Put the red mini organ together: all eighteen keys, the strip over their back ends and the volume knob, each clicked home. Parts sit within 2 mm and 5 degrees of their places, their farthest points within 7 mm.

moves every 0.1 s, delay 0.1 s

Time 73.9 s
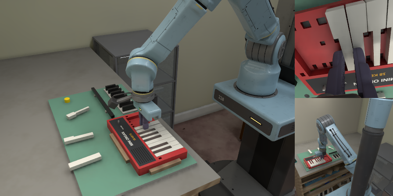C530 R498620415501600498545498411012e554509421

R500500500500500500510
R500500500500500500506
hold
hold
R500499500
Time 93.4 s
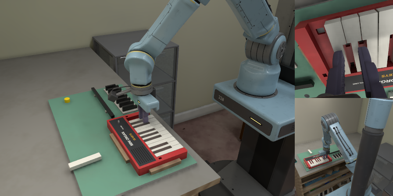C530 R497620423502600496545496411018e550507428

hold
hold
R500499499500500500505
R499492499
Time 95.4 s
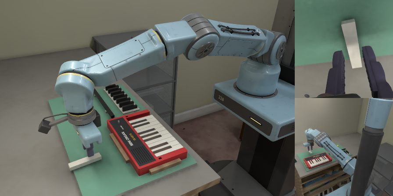C530 R459619382501600500550499413023e532550415

R499506498
R500502499
hold
hold
R500504500
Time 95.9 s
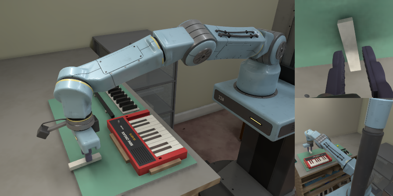C530 R459620381501600500550499413023e531552415

R500507500
R500508500
R500506500
R500504499
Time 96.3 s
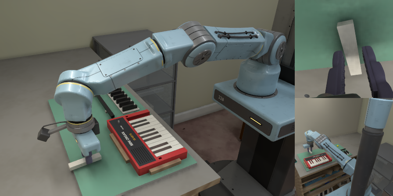C530 R459623381501600500550499413023e531553415

hold
hold
R500499500500500500477
hold
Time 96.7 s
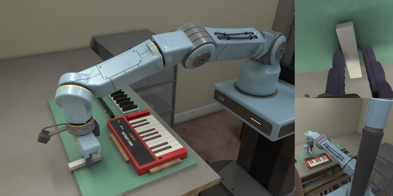C530 R459624381501600500550499413023e531554415

hold
hold
hold
hold
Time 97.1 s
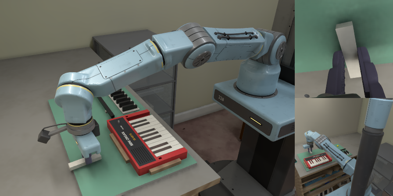C530 R459624381501600500550499413017e531554415

R500496500
R501492500
R501487501500497500500
R503484504500493500500
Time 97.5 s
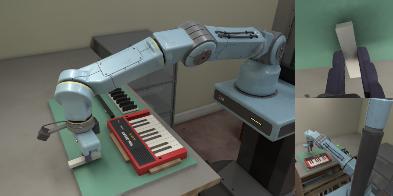C530 R459620381501600500552499414017e532551415

R508482510500482500500
R513481516500468500500
R517486522500457500500e510454514
R520491527500449500500
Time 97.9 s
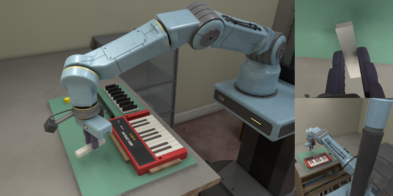C530 R464613388500600499583499444017e536535418

R522495529500445500500
R523499528500444499500
R523500529501442499500
R522500529501442500500
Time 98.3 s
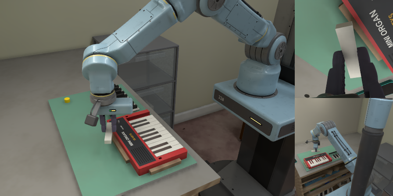C530 R474612400501600499597500526017e539519429

R523500529500443500500
R523500529500442500500
R522499528500443500500
R522500528501443500500e500482536
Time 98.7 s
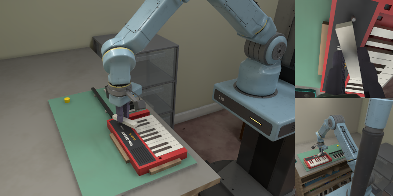C530 R484612412500600499543501590017e540508443

R521500527501446500500
R520500525500450500500
R517506520500459500500
R512511515500470500500
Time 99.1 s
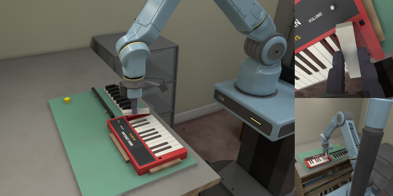C530 R493612423500600499471501596017e540503456

R507513508500482500500
R503511504500492500500
R501507501
hold
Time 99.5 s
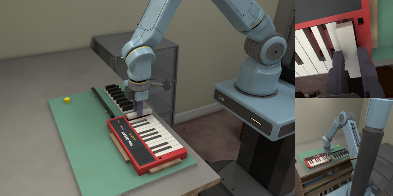C530 R495617425500600499455501589017e538504457

hold
R499501500501500500500
R499502500
R500505500
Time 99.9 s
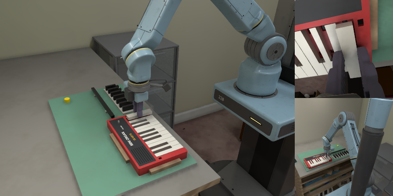C530 R495618425500600500455500589017e538504457

R500507500
R500506500
R500504500
R500502500
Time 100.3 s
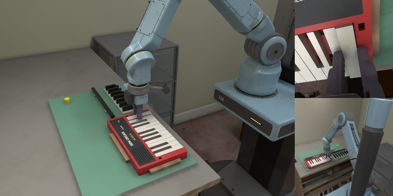C530 R495620425500600500455500589017e537506456

hold
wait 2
R500501500500500500510
R500501500500500500506
hold
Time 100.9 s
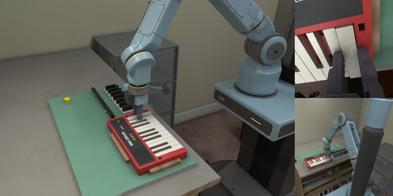C530 R495620425500600500455500589020e537506456

hold
hold
R500497500
R500494500
R500493500
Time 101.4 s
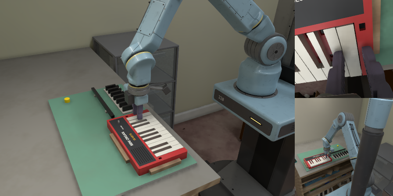C530 R495619425500600500455500589023e538505456

R499495502
R499498509501500501500
R499501513503500501500
R499505509502500501500
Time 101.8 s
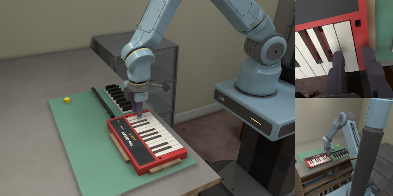C530 R495618428500600501455499589023e538504457

R499508502
R500509499
R500508499
R500507500
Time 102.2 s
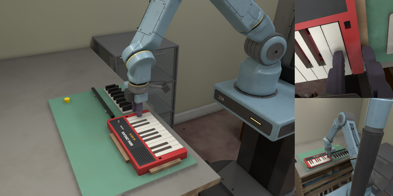C530 R494620429499600502455497589023e537505456

hold
hold
R500500499501500500491
R500493500
R498486503500500500500
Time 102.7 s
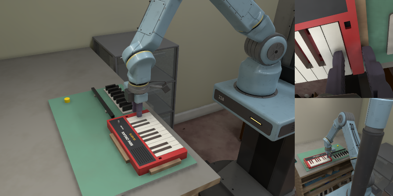C530 R494620429499600503455497589019e538504456

R496484509
R491486516499500500500
R488489523499500499500
R486494526499500499500
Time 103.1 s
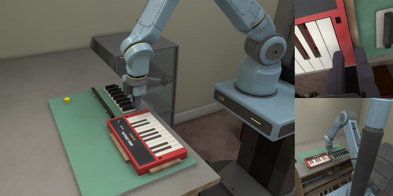C530 R492613434499600502455498589014e539502462

R486500525498500499500
R489507520
R492512515
R495513508
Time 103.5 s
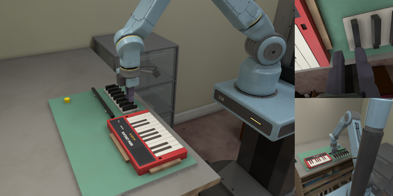C530 R486614444500600500455500589014e536504469

R498510504
R500506502
hold
hold
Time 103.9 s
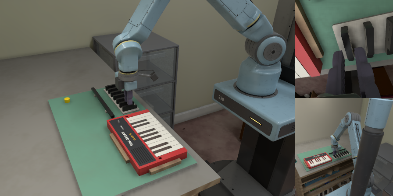C530 R486618445500600500455500589014e535506469

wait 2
R499504499
R499507499
R499508500
R500506501
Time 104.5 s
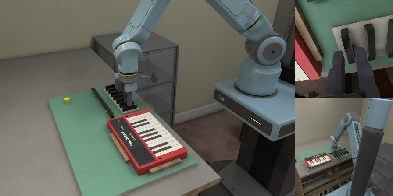C530 R485620445500600500455500589014e533507468

hold
R499501501
hold
hold
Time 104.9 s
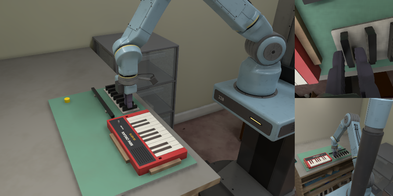C530 R485621445500600500455500589014e533508469

R500500500500500500486
hold
hold
hold
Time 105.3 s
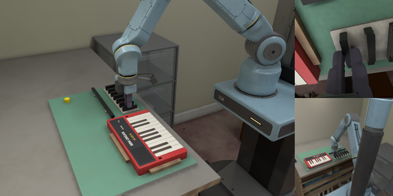C530 R485621445500600500455500589008e533508469

hold
hold
R500496500
R501492500
R501487498499502500500
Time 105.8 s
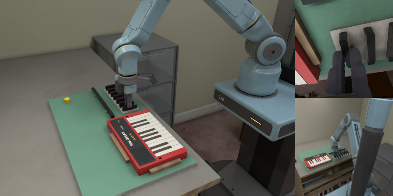C530 R485620445500600500455500589008e534506469

R502484495499507500500
R506481488500519500500
R511482479500532500500
R514486471500543500500e516489473
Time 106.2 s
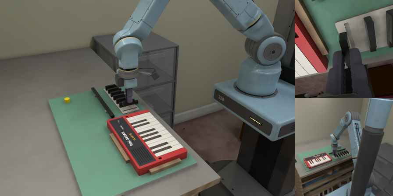C530 R487613442500600499474501597008e539501464

R515491468500550500500
R516496466500552499500
R516499466499552500500
R516500466499553500500
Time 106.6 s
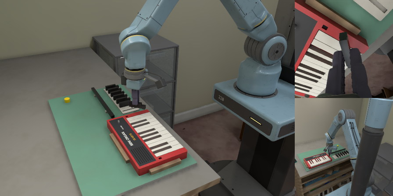C530 R494610427500600499547500588008e546499449

R516500466500553500500
R516500466500553499500
R517500466499553499500
R516500466499554500500
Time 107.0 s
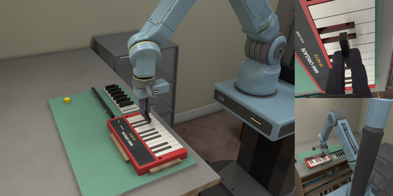C530 R501610413501600500596500528008e555500433

R517500465500555500500
R517500465500554500500e524508466
R517500465500554500500e525509468
R515502469500550500500
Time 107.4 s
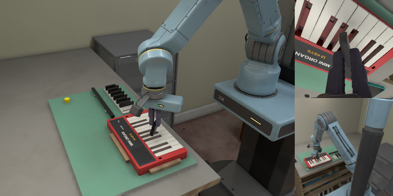C530 R508610398500600500586500449008e565503418

R512508476500539500500
R508512482499528500500
R505512490499516500500
R502510496500507500500
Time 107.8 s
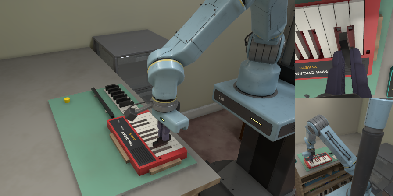C530 R512613388500600499548499413008e571508409

R501506499
hold
hold
R500500500500500500500
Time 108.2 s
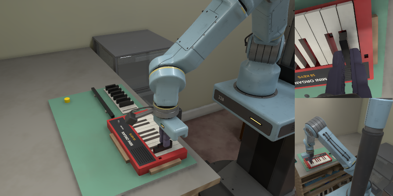C530 R513615387500600500545499411008e571509408

hold
R500501501
R499503501
R499505500
R500506500
R500505500
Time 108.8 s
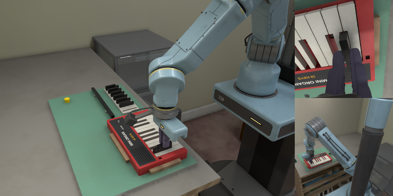C530 R513617387500600500545499411008e570510407

R500504500
hold
hold
R500500500500500500510
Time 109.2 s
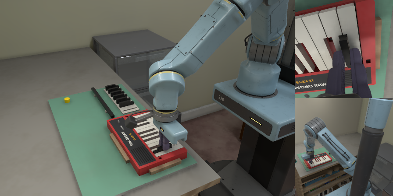C530 R513618387500600500545499411008e570511407

R500500500501500500506
hold
R500500500500500500500
hold
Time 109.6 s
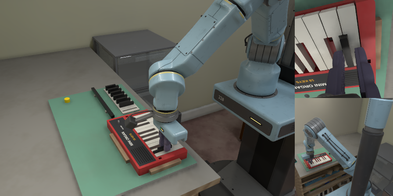C530 R513618387500600500545500411014e570511406

R500498500
R500495500
R500493500
R500494500
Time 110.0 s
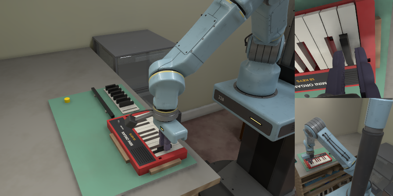C530 R513617388500600500545500411014e570510407

R502497497499500500500
R504500493497500499500
R503503493497500498500
R501507498
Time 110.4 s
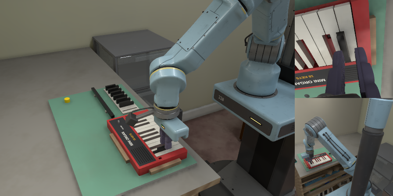C530 R514616386501600497545497411014e570510408

R500509500
R500509500
R499507500
hold
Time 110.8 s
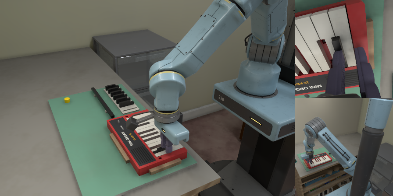C530 R514618385502600497545496411014e569511407

hold
R500499500
R499492501
R497486506
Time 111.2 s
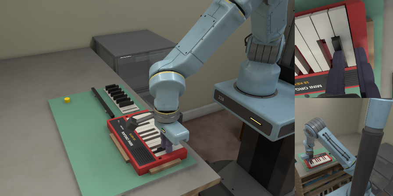C530 R514617386502600497545496411014e570510407

R493484514
R487490527
R482495537
R479498544501500500500
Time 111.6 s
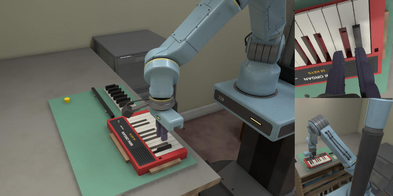C530 R509612396502600497545496411014e567506413

R477500548
R476500549501500501500e477495524
R477500549
R477499549
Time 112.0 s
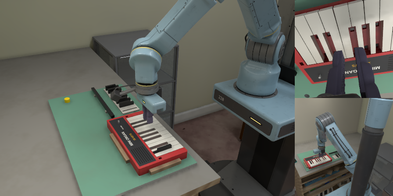C530 R499612417501600498545498411014e557504423

R476500549501500500500
R476500549
R477500547
R478501546501501501500
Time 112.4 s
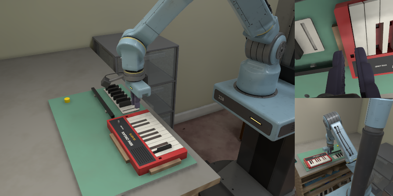C530 R489612438501600499545498411014e548505434

R480502543
R484507533
R488512524
R493513513
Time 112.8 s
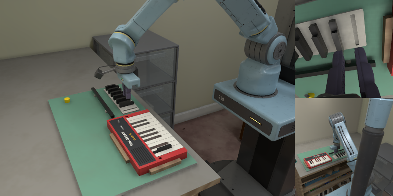C530 R481615453500600499545499411014e540508441

R497510506
R499506502
R500502500
hold
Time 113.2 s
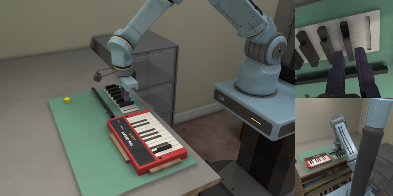C530 R481618455500600499545499411014e538510442

hold
hold
hold
R500500499
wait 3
R500504500
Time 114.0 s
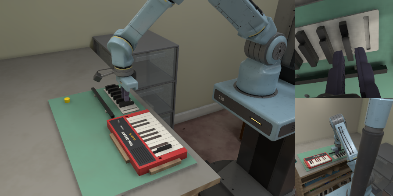C530 R481618455500600499545499411014e538510441

R500508499501499500500
R500508499
R500506499500500500500
R500503499
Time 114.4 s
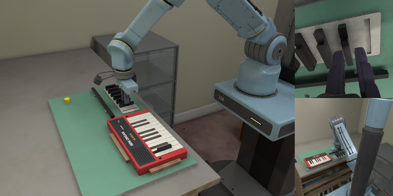C530 R481621454500600500545500411014e537512441

hold
hold
R501500500500500500486
hold
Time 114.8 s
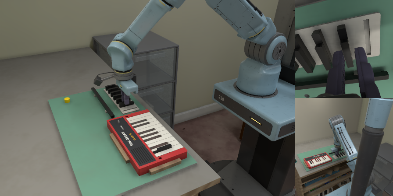C530 R481621454500600500545500411010e537512440

R500500500
hold
hold
hold
R500496500
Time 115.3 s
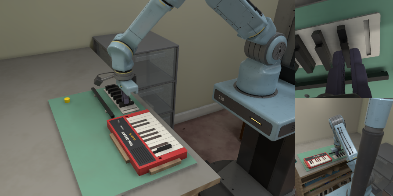C530 R481621454500600500545500411008e537512440

R500492500
R501487499500498500500
R502483495500494500500e509488505
R506481488500483500500
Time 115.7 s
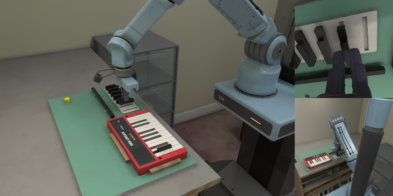C530 R481616453500600500549500413008e540508441

R510482480500471500500
R514487471500460500500
R516491465500453500500
R517496464500450499500
